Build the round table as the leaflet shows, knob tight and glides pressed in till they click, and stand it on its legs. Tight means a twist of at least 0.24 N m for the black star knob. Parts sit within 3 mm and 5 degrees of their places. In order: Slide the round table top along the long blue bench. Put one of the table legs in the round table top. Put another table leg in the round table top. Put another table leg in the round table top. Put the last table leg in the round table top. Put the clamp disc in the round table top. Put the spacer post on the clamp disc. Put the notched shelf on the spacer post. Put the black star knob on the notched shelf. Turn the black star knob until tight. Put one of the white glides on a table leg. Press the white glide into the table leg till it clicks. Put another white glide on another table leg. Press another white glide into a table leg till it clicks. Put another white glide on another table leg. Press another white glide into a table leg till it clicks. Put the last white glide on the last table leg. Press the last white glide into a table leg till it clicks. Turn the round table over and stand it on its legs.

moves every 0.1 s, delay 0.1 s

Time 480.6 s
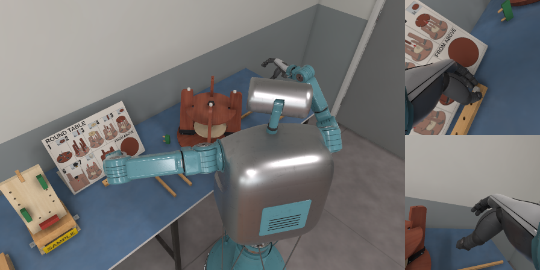C544 R587708584441574531487453587081t515498624i521595626m504594625e655737513 L408795496500600501521501402020t516471624i521437625m504436625e432704419

Lm500505500
Lt499496500i500505500m500500499
Lt499496500i500505500
Lt499495500i500505500m500500499
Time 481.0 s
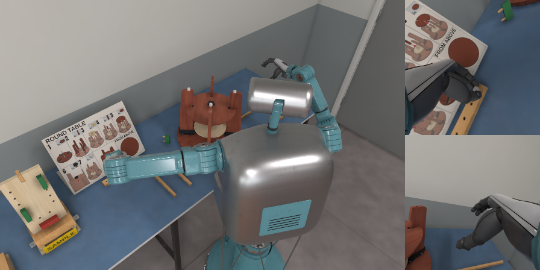C544 R587708584441574531487453587081t515498624i521595626m504594625e655737513 L408795496500600501521501402014t516468625i522442626m504437625e432704419

Lt500497499i499502499m500502499
Lt500492497i499504498m500504499
Lt501488496i499507497m500505499
Lt501487496i500508497m500504499
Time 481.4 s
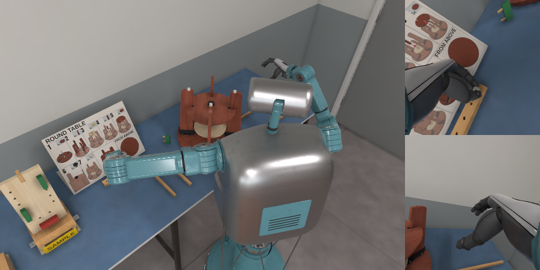C544 R587708584441574531487453587081t515498624i521595626m504594625e655737513 L408795496500600500521500402011t515467624i521442625m504440624e432704419

Li499509497
Li499509497
hold
hold
L500497500
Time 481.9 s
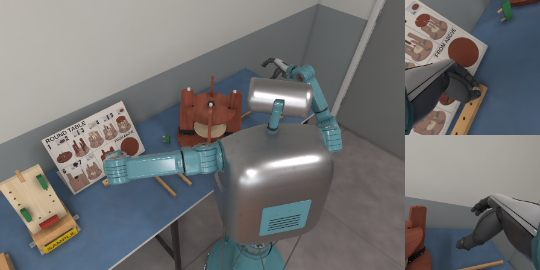C544 R587708584441574531487453587081t515498624i521595626m504594625e655737513 L408795496500600501521501402009t515466624i521443625m504442624e432704419

L500491500
L500482500t502491497i500508497
L500474499t502493498i500507498m500501500
L500463500
